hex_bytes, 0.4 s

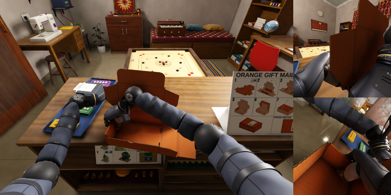R -156 536 409, 0 100 -1, -100 0 5, 9, tips 17 35 123, 21 59 124, 5 58 124, -12 57 120, -27 56 108. L -119 475 534, 81 59 -4, -34 41 -84, 96, tips 13 5 125, 21 -106 124, 4 -106 125, -13 -106 122, -28 -103 103. Base. Head 0 40. Camera 556, 0 64 77, 100 0 0

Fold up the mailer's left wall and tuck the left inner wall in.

8087EF85E800800800E438236AE8927FE8B98477FF85E81D80081380180080080080C8237F480080080000081983A7E2800800800800800800800800800800800800800800800800800
